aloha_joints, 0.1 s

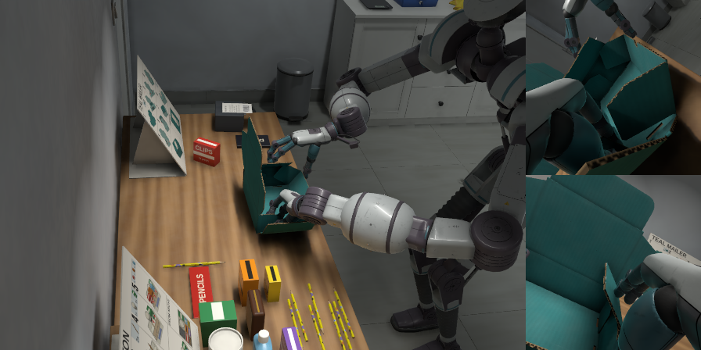R joints 59 44 -59 129 -9 -80 77, 666 -106 86, 46 4 -89, 88 -12 45, 113, tips 21 -9 153, 29 124 154, 6 124 155. L joints 82 48 -70 92 105 -42 -77, 764 114 32, 37 -22 -90, 8 97 -21, 0, tips 18 -52 151, 28 -69 156, 5 -69 154. Torso joints 451. Base. Camera 1207 1431 1147, -23 -79 -56, -97 24 7
[1.430, 0.834, -1.220, 1.610, 1.839, -0.733, -1.348, 0.00, 0.018, -0.052, 0.151, 0.028, -0.069, 0.156, 0.005, -0.069, 0.154, 1.037, 0.769, -1.037, 2.252, -0.151, -1.394, 1.348, 0.95, 0.021, -0.009, 0.153, 0.029, 0.124, 0.154, 0.006, 0.124, 0.155, 0.451, 0.000, 0.000, 0.000]

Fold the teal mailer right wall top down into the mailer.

[1.425, 0.823, -1.223, 1.592, 1.847, -0.744, -1.357, 0.00, 0.025, -0.079, 0.140, 0.029, -0.043, 0.145, 0.006, -0.059, 0.149, 1.099, 0.749, -1.061, 2.212, -0.032, -1.422, 1.255, 0.94, 0.021, -0.008, 0.154, 0.030, 0.124, 0.155, 0.006, 0.125, 0.155, 0.451, 0.000, 0.000, 0.000]
